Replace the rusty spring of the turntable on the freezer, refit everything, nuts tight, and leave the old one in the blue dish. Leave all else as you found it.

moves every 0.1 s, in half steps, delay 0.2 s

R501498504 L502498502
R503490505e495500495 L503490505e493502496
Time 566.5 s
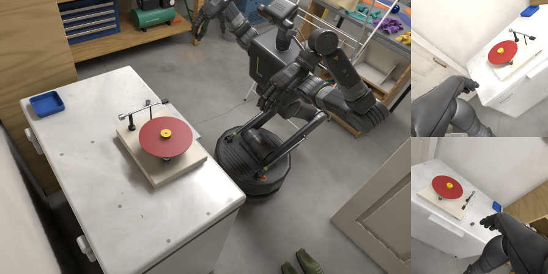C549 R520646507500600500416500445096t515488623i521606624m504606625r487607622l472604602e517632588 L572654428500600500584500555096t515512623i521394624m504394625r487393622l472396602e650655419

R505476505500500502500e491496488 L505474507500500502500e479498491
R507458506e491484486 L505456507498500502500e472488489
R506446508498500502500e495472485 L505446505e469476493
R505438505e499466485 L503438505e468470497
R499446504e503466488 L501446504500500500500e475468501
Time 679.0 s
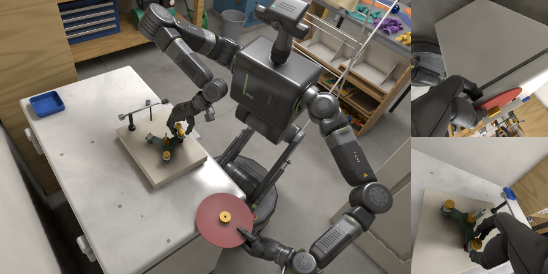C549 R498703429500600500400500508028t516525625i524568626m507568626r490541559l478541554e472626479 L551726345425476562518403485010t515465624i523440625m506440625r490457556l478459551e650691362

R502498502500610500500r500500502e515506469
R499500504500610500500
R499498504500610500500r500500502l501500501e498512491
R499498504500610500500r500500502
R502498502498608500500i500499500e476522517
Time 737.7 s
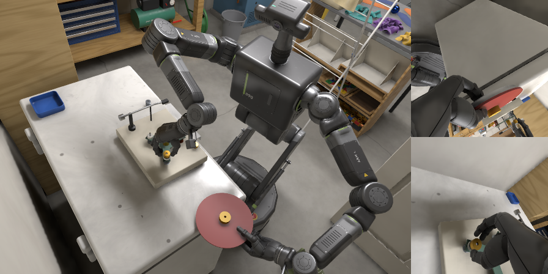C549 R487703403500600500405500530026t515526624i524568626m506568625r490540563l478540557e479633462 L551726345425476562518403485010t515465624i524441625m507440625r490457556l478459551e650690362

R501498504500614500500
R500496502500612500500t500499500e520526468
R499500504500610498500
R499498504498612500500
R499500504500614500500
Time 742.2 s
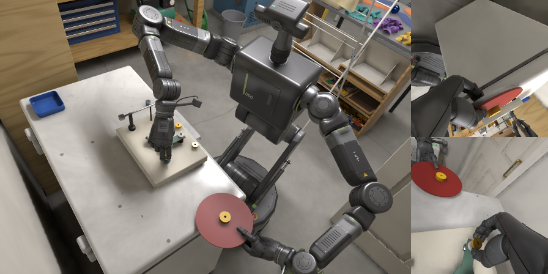C549 R487703403499600500497500400016t515531624i524562626m506562625r490544556l478542551e461638500 L551726345425476562518403485010t515465624i524441625m507440625r490457556l478459551e650690362

hold
hold
hold
hold
hold
hold
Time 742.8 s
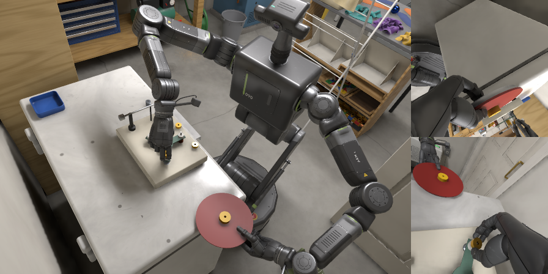C549 R487703403500600500498500400016t515531624i524562626m506562625r490544556l478542551e461638501 L551726345425476562518403485010t515465624i524441625m507440625r490457556l478459551e650690362

hold
R501482504
R501468504500502500500
R502466502500514502500
R503476505500530500500
R511482507500552500500e508484481 Lt507454472m498526485
R516488510500572500500
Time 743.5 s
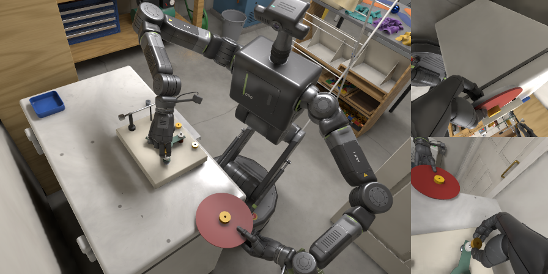C549 R487698403500600500491500400016t515531624i524562626m506562625r490544556l478542551e462636501 L551726345425476562518403485010t515465624i524441625m507440625r490457556l478459551e650690362

R522492511500588500500
R528496513500600500500 Lm499525485
R532498513500606500500e555454402
R533498516502608500500e566454398
R535496516502608500500e572462401
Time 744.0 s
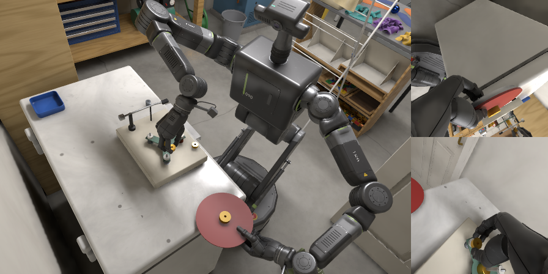C549 R493696406501600500421500439016t515531624i524562626m506562625r490544556l478542551e470626485 L551726345425476562518403485010t515465624i524440625m506440625r490457556l478459551e650690362

R535498518502608500500e575474406
R535498518502610500500e569488415
R535498518502610500500e558502425
R535500516500608500500i498492497e545512438
R535500516500608500500e536516451
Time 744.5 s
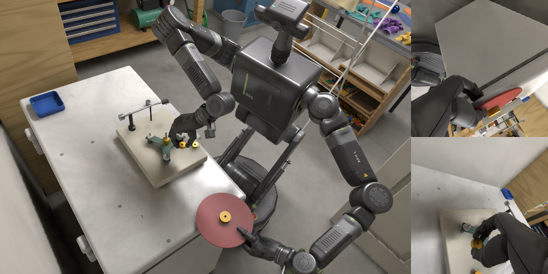C549 R502696409500600500405500531016t515531624i524562626m506562625r490544556l478542551e487620463 L551726345425476562518403485010t515465624i524440625m506440625r490457556l478459551e650690362

R535498518500608498500e525518461
R535498518500608498500e514516474
R533498516500608498500e503514486
R533498516500608500500e486520497
R533502516500608500500
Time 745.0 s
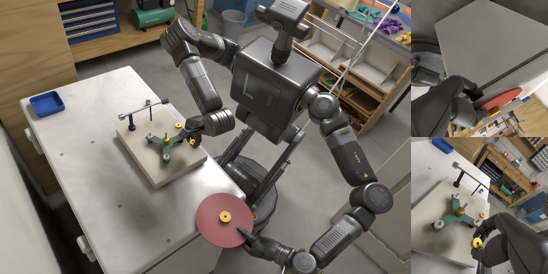C549 R511696413500600500471500596016t515531624i524562626m506562625r490544556l478542551e492623455 L551726345425476562518403485010t515465624i524440625m506440625r490457556l478459551e650690362

R531508515498608500500
R524516514498606500500e453516534
R514524509498600498500e437536541
R506530508498582498500e437544541
R501534504500560498500e458532529
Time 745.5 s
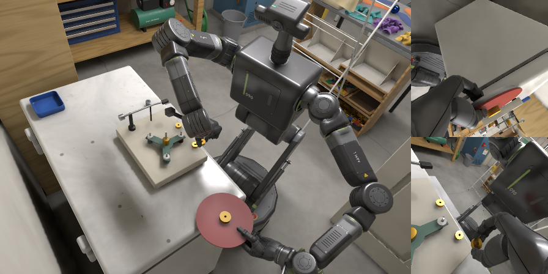C549 R518699415499600500553501585016t515531624i524562626m506562625r490544556l478542551e486626459 L551726345425476562518403485010t515465624i524440625m506440625r490457556l478459551e650690362

R502538502498532500500
R502548502498512500500
R501546504
R499536504
R499518504
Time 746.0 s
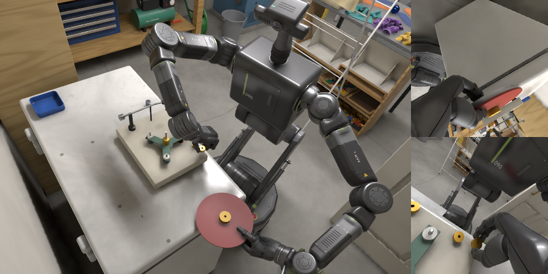C549 R518711416500600500581500559016t515531624i524562626m506562625r490544556l478542551e476635465 L551726345425476562518403485010t515465624i524440625m506440625r490457556l478459551e650690362

hold
hold
hold
hold
Lt506455472
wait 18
Rt503511497m501497499
hold
hold
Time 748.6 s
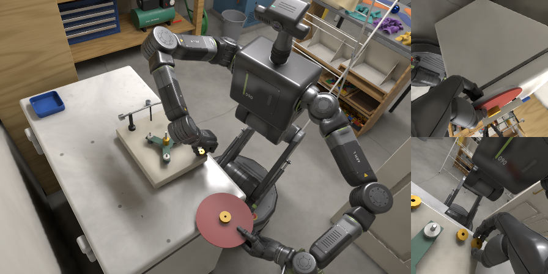C549 R518713416500600500580500559016t515531624i524562626m506562625r490544556l478542551e475637464 L551726345425476562518403485010t515465624i524440625m506440625r490457556l478459551e650690362

hold
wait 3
Rt500506499i499496499m500499500
Rt499500500i500499500m500499500
Rt500499500i500501500m500501500
Rt501499500i500502500m500502500
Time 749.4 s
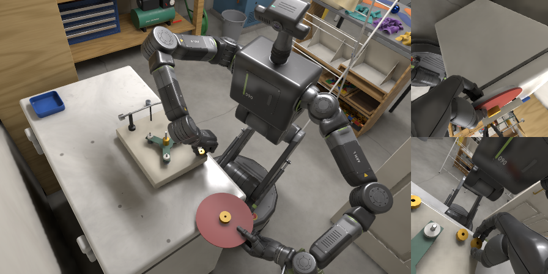C549 R518713416500600500580500559017t516530624i524562626m507562625r490544556l478542551e475637464 L551726345425476562518403485010t515465624i524440625m506440625r490457556l478459551e650690362

Rt501498500i500502500m500503500
Rt500497500i500503500m500503500
Rt500495500i499506500m500505500r500498504l500498503
Rt500497500r500499503l500499503
Rt500499500i500503500r500498507l500499503
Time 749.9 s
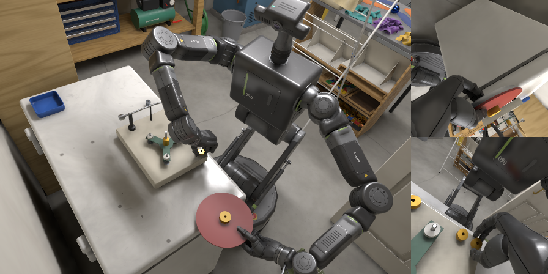C549 R518713416500600500580500559024t516526625i524566626m507566625r490543556l478542551e475637464 L551726345425476562518403485010t515465624i524440625m506440625r490457556l478459551e650690362

Rr500499504l501498504
R502488502r500500504
R502468502r500500502l501499503
R500452502500494500500r500500502
R499446504500484500500l500500502
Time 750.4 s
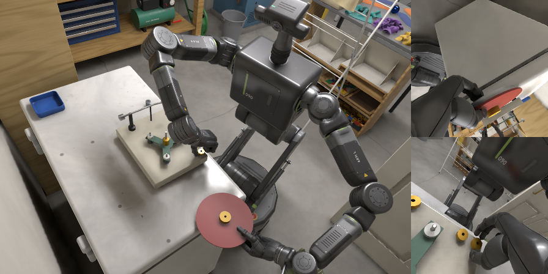C549 R518713416500600500580500560030t516525625i524570626m507569625r490541563l478539556e475636464 L551726345425476562518403485010t515465624i524440625m506440625r490457556l478459551e650690362

R499446504500462500500r500500502
R502444502500434500500r500499501l500500502
R502444502500410500500r500499501e547480457
R502444502500398500500e551478458
R493448505500392502500e544478469
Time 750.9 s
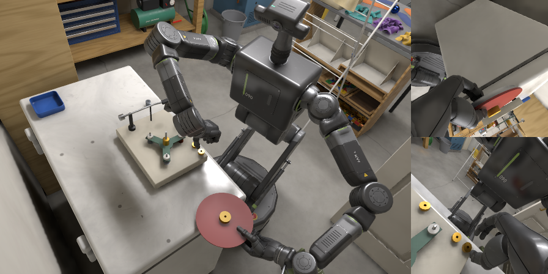C549 R518698415500600500555500584030t516525625i524570626m507569625r490541566l478539559e482630460 L551726345425476562518403485010t515465624i524440625m506440625r490457556l478459551e650690362

R478456505500392502500e538466488
R463470508500392500500e537446507 Li494532482
R455484510500392500500e528442523
R448494511500392500500e510450537
R444498512500390500500e485468548
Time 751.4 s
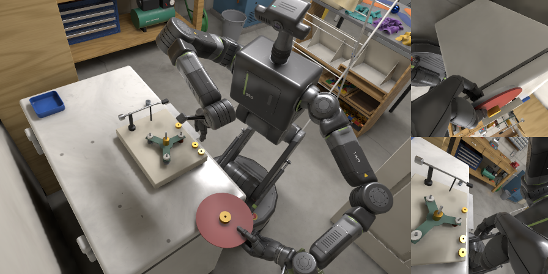C549 R513688416500600500463500593030t516525625i524570626m507569625r490540566l478539560e491620460 L551726345425476562518403485010t515465624i524440625m506440625r490457556l478459551e650690362

R444498510500390500500e460490559
R446498510500390500500e437512570
R446498510500392502500e430520582
R446498510500392502500e428524600
R448500511500398500500e434532608
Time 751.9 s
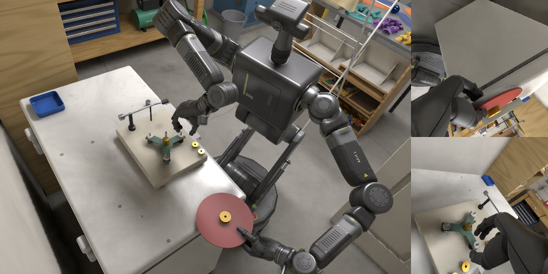C549 R501688418501600500405501531030t516525625i524570626m507569625r490540566l478539560e483617472 L551726345425476562518403485010t515465624i523440625m506440625r490457556l478459551e650690362

R449502509500408500500e440542611
R455516508498428502500e453546590
R470540507498456502500
R485556505500478500500
R495562503
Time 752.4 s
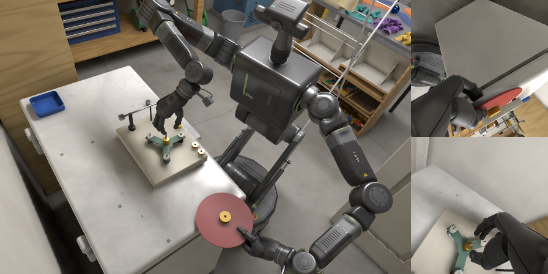C549 R487689419500600500414500449030t516525625i524570626m507569625r490540566l478539560e467626499 L551726346425476562518403485010t515465624i523440625m506440625r490457556l478459551e650690362

R499552504
R501538504
R501522504
hold
R500500502
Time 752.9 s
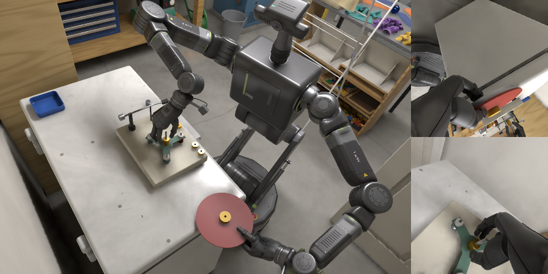C549 R485703420500600500420500441030t516525625i524570626m507569625r490540566l478539560e463634499 L551726345425476562518403485010t515465624i523440625m506440625r490457556l478459551e650690362

R500498502
hold
hold
hold
hold
hold
hold
hold
Lt506455472
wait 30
Rt499503500i500496500m500498500
Rt499506500i500493500m500495500
Ri500493499
Rt500505500i499492499m500495500
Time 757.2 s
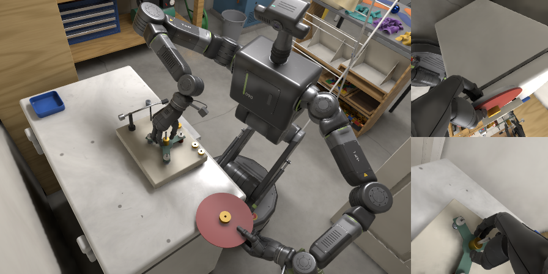C549 R485704420500600500419500441027t515526625i524568626m507568625r490540566l478539560e463634499 L551726345425476562518403485010t515465624i523440625m506440625r490457556l478459551e650690362

Rt500500499i499493500m500495500
Ri499499500m500495500
Rt501506499i499498499m500499499
Rt501512498i499497498m499499499r500500498l501500498
Rm499498498r500500497
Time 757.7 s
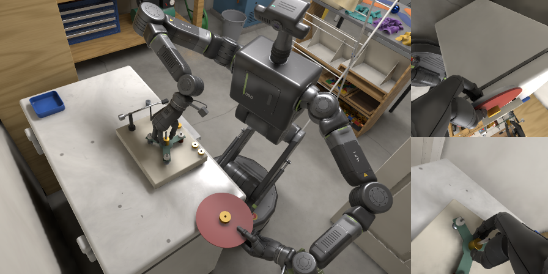C549 R485704419500600500419500441019t515528624i524562626m507562626r490540566l478539560e463634499 L551726345425476562518403485010t515465624i523440625m506440625r490457556l478459551e650690362

R499492504i500495499l501500497
R500484502t501508498i499494498m500496498r500500497l501500497
R500476502t501509497r500500497
R500474502t501510497i499493498m500495498r500500497l500500498
R499468504t501511497r500500497l500500498 Lt505455472
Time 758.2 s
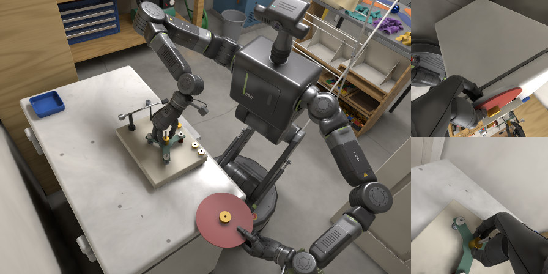C549 R485702420500600500419500441017t515531625i524562626m506563625r490540562l479539556e463634499 L551726345425476562518403485010t515465624i523440625m506440625r490457556l478459551e650690362

R499464504t501512497i499493498l500500498
R500470502500504500500r500501497l500501498e508482502
R500478502500512500500l500501498e510480492
R498484502500528500500r499501498
R496490499500544500500
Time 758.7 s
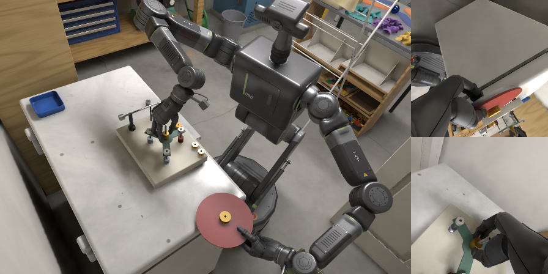C549 R485696419500600500418500442017t514531624i524562626m506563625r491540558l479540553e464631501 L551726345425476562518403485010t515465624i523440625m506440625r490457556l478459551e650690362

R495494497500556500500r499501499l500501499
R494496499500562500500
R494498499500564502500
R492498498500564502500r500502499l500501499e525490442
R492498498500564500500e525494446 Lt506455472
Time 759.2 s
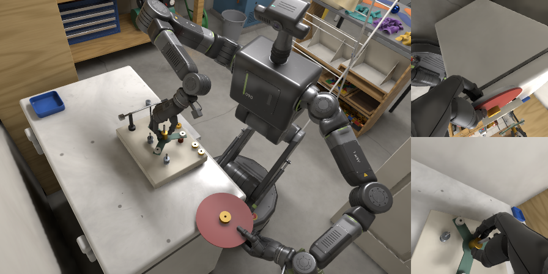C549 R484694418500600500401500489017t514531624i524562626m506563625r490542556l478541551e469626487 L551726345425476562518403485010t515465624i523440625m506440625r490457556l478459551e650690362

R492498498500560500500e521498453
R494502499500550500500e521494462
R494506499500536500500e523486470
R496522499500520500500
R498542502
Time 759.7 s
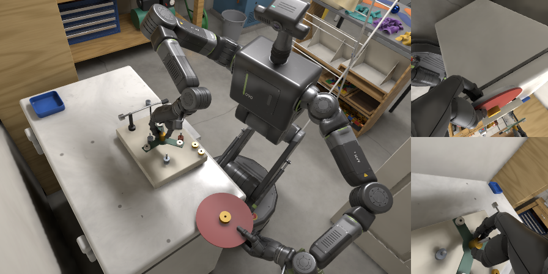C549 R482695417500600500406500534017t514531624i524562626m506563625r490543556l478542550e474625478 L551726345425476562518403485010t515465624i523440625m506440625r490457556l478459551e650690362

R499556504
R499554504
R501542504e497518487
R502528502e500510490
R502512502
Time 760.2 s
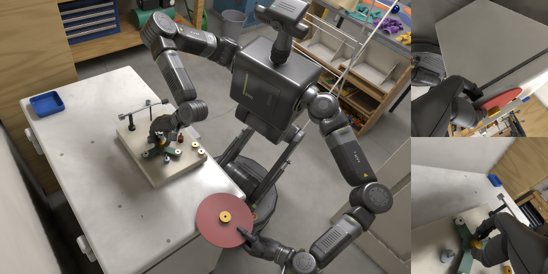C549 R481707417500600500408500539017t514531624i524562626m506563625r490543556l478542550e474629473 L551726345425476562518403485010t515465624i523440625m506440625r490457556l478459551e650690362

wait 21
Rt501511497i498492497
Rt501508498i499494498m500497499
Rt500502500i500498500m500499500
Rt500499500i500501500m500501500
Rt500499500i500502500m500502500
Rt500498500i500502500m500502500
Rt500498500i500503500m500503500
Rt500495500i500506500m500505500r500499502l500499501
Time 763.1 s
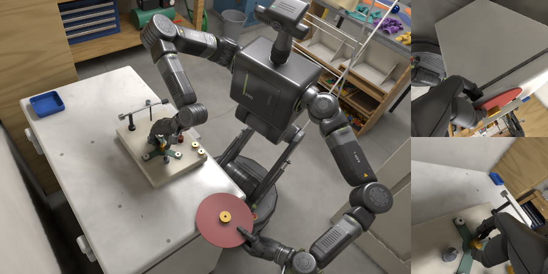C549 R482710417500600500408500539020t514529625i524564626m506565625r490543556l478542550e474630471 L551726345425476562518403485010t515465624i523440625m506440625r490457556l478459551e650690362

Rt501496500i500505500m500503500r500498504l500499503
Rm500502500r500497505l501498506
Rr500499506l501499504
R500494502
R499476504r500500503l500500502
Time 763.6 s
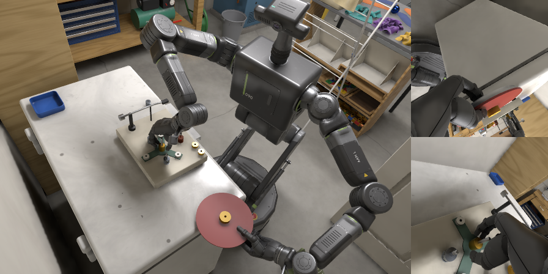C549 R482710417500600500408500539030t515524625i524570626m506569625r490541560l478540555e474630471 L551726345425476562518403485010t515465624i523440625m506440625r490457556l478459551e650690362

R501452504r500500502
R510426510r500500502
R526418522r500500502l500500502
R554444543
R574486560e514472509
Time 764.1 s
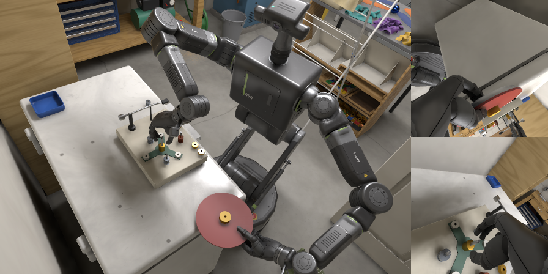C549 R483699418500600500408500539030t515524625i524570626m506569625r490541565l478540557e475626474 L551726345425476562518403485010t515465624i523440625m506440625r490457556l478459551e650690362

R569528557
R552556543l501499501
R528568523
R508566508i500499500
R501550504
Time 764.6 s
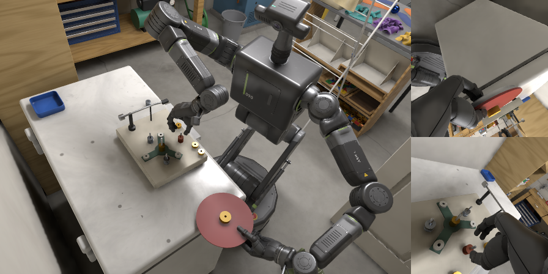C549 R498702429500600500408500539030t515524625i524570626m506569625r490541566l478539559e477621475 L551726346425476562518403485010t515465624i523440625m506440625r490457556l478459551e650690362

R501530504
R501512504
hold
hold
R500498502
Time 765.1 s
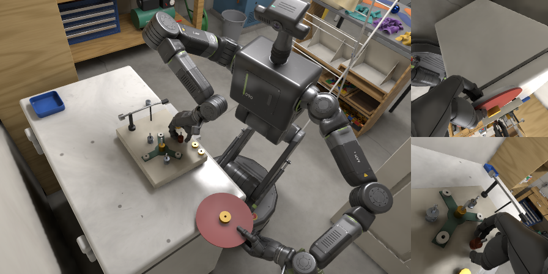C549 R498712429500600500408500539030t515524625i524569626m506569625r490541566l479539560e476627470 L551726345425476562518403485010t515465624i523440625m506440625r490457556l478459551e650690362

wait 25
Rt500506500i500494500m500496500
Ri500493500m500495500
Rt500506500i500493500m500495500
Rt500505500i500493500m500495500
Rt500505500i500493500m500495500
Rt500501499i499498499m500495500
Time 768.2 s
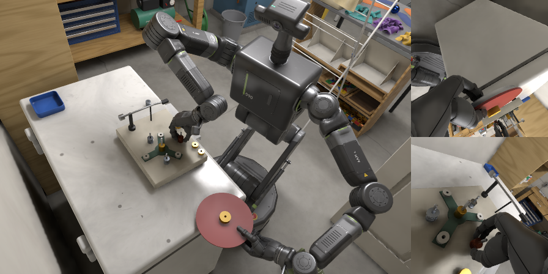C549 R498712429500600500408500539019t515530625i524562626m506565625r490541566l479539560e476628470 L551726345425476562518403485010t515465624i523440625m506440625r490457556l478459551e650690362

Rt500504499i499496499m500499500
Rt501509497i499495498m500498498r500500499l500500499
Rt501513497i499493498m500497498r500500497l501500497 Lm499525485
Rt501514496i498493497m500495497
R499492504m500495498r500500497l501500497
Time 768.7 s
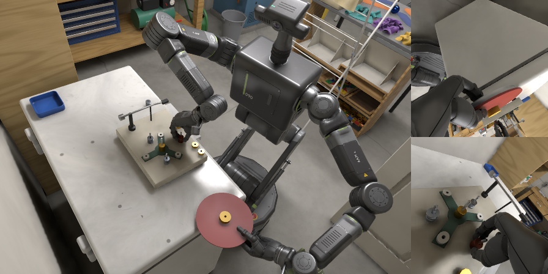C549 R498712429500600500408500539014t515531624i524559626m506562625r490541565l479539559e476628470 L551726345425476562518403485010t515465624i523440625m506440625r490457556l478459551e650690362

R499474504t502512497r500500497l501500497
R499454504i499492498
R499442504r500500497l500500498e509466523
R501436504l500500498
R501428504r500501497
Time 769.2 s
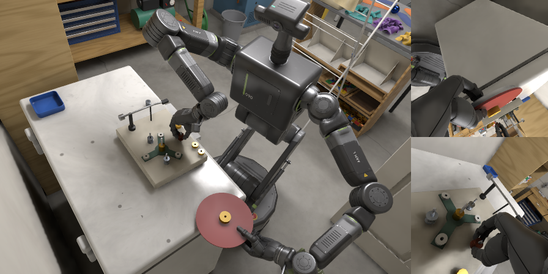C549 R498707429500600500408500539013t515532625i524559626m506562625r490540561l480539555e476625472 L551726345425476562518403485010t515465624i523440625m506440625r490457556l478459551e650690362

R493422505500498500500e520448537
R475414511500496502500r500501498l500501499e521442554
R453420518500492502500e501462568
R422454527500488502500e472498578
R398486534499488504500r499501499l500501499e459520583
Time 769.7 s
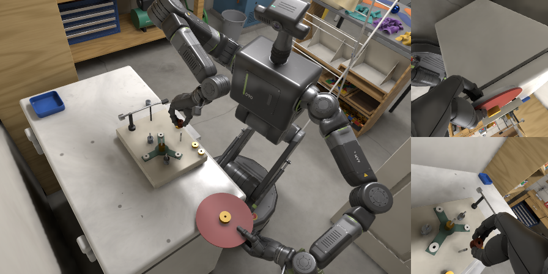C549 R495686430499600500407499537013t515532625i525559626m506562625r490541558l479540552e480612486 L551726345425476562518403485010t515465624i523440625m506440625r490457556l478459551e650690362

R389500538499488504500e458530585
R389498536499486504500e463532582
R392498535499486504500t503512496r500501499l500501499
R393498537499488506500
R391500537499488506500
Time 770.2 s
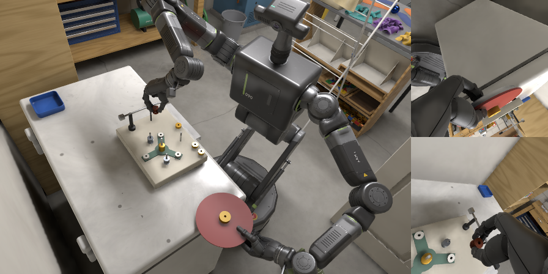C549 R469683439498600500404498526013t515532625i525559626m506562625r490542557l478541551e470619508 L551726345425476562518403485010t515465624i523440625m506440625r490457556l478459551e650690362

R389498536499486504500
R389500536499486504500
R391502537499486504500
R392506535499488506500e485558548
R392512535499488506500e484564542
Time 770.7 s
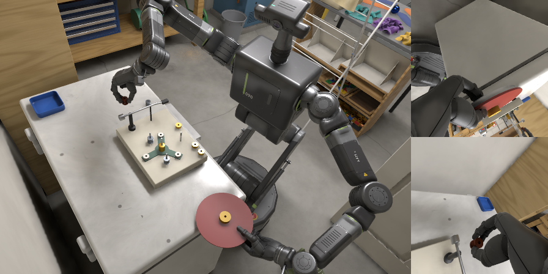C549 R440683447495600499401495515013t515532624i525559626m506562625r490543556l478542551e465630525 L551726345425476562518403485010t515465624i523440625m506440625r490457556l478459551e650690362

R392522535499488504500
R394524533499486504500
R394528533499486506500
R396528534499486506500e493538513
R398530534499488504500
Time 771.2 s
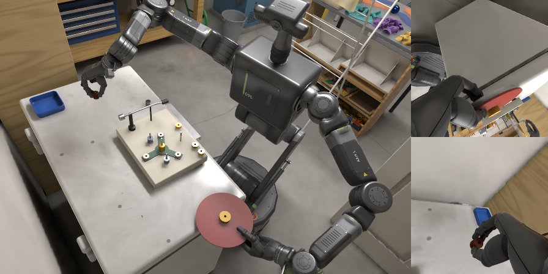C549 R412688456493600498400493503013t515532624i525559626m506562625r490543556l478542551e463643534 L551726346425476562518403485010t515465624i523440625m506440625r490457556l478459551e650690362

R396530532499488504500
R396528532499488506500
R397528530501486506500
R397528530499486506500
R397530530499486506500
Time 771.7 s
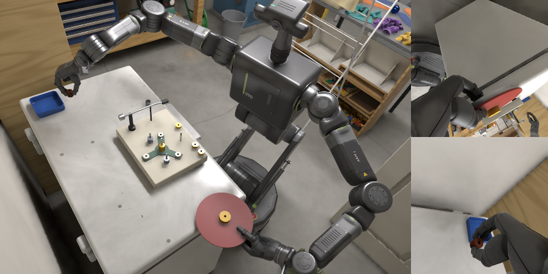C549 R384696465490599498401490492013t515532624i525559626m506562625r490543556l478542551e461650532 L551726346425476562518403485010t515465624i523440625m506440625r490457556l478459551e650690362

R404532527499488506500
R424536520499490504500
R459540509499492504500 Lt507455472
R488534499
R500518498
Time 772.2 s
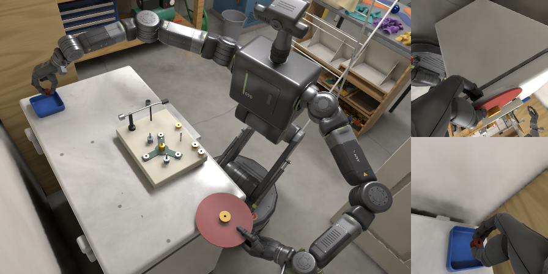C549 R362705472488599497403487482013t515532624i525559626m506562625r490543556l478542551e458655522 L550726346425476562518403485010t515465624i523440625m506440625r490457556l478459551e650690362

hold
hold
hold
hold
hold
R505496497
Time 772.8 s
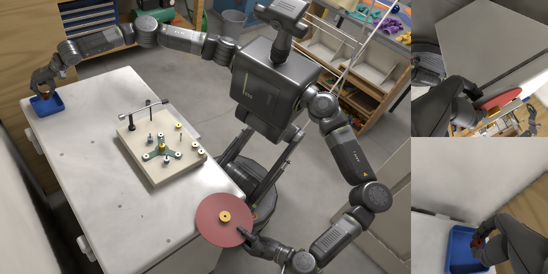C549 R360710472486599497403486480013t515532624i525559626m506562625r490543556l478542551e457657520 L551726346425476562518403485010t515465624i523440625m506440625r490457556l478459551e650690362

hold
hold
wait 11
R495514503
R489530504
R489542502
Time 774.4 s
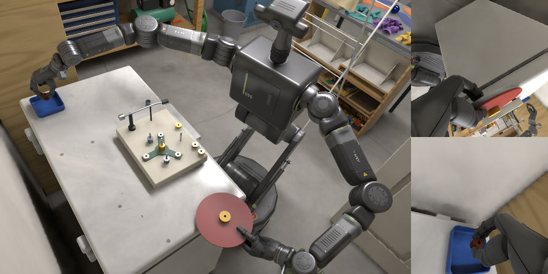C549 R360710471486599497403486480013t515532624i525559626m506562625r490543556l478542551e457657520 L551726346425476562518403485010t515465624i523440625m506440625r490457556l478459551e650690362

R496540501
R502532502
R503520503
R502508500
hold
